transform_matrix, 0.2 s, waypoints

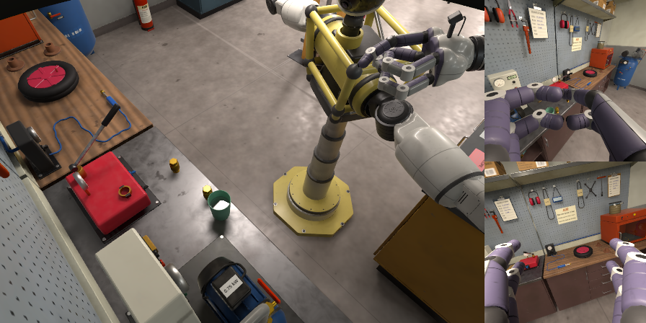R 504 -733 1506, 94 33 -7, 31 -93 -20, 202, tips 29 -117 235, 29 116 235, -29 116 235, -29 -116 235. L 256 403 1518, 93 -32 -18, -33 -94 -2, 0, tips 2 0 233, 29 -18 178, -29 -16 179, -29 16 179. Camera 729 1016 2030, -12 -59 -80, -97 23 -1
right matrix: 0.136 0.314 0.940 0.504 -0.162 -0.929 0.334 -0.733 0.977 -0.197 -0.075 1.506; gripper: 0.202; thumb: 0.029 -0.117 0.235; index: 0.029 0.116 0.235; middle: -0.029 0.116 0.235; ring: -0.029 -0.116 0.235
left matrix: 0.162 -0.329 0.930 0.256 -0.077 -0.944 -0.321 0.403 0.984 -0.019 -0.178 1.518; gripper: 0.000; thumb: 0.002 0.000 0.233; index: 0.029 -0.018 0.178; middle: -0.029 -0.016 0.179; ring: -0.029 0.016 0.179

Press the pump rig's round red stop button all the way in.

right matrix: 0.135 0.314 0.940 0.504 -0.162 -0.929 0.334 -0.733 0.977 -0.197 -0.075 1.506
left matrix: 0.162 -0.330 0.930 0.256 -0.076 -0.944 -0.321 0.403 0.984 -0.019 -0.178 1.518; thumb: 0.000 0.001 0.233; index: 0.029 -0.020 0.174; middle: -0.029 -0.018 0.173; ring: -0.029 0.018 0.173
